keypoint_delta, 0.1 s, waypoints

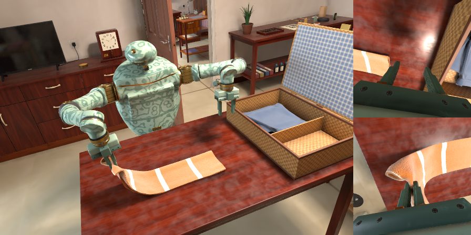R -319 631 741, 11 99 3, 91 -11 39, 8. L 187 640 1087, -4 99 -13, 95 7 29, 60. Base. Camera 1596, -5 51 86, 99 10 0

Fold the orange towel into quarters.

R527475512506499502497500499 L502500500499500500499500500 B500500500
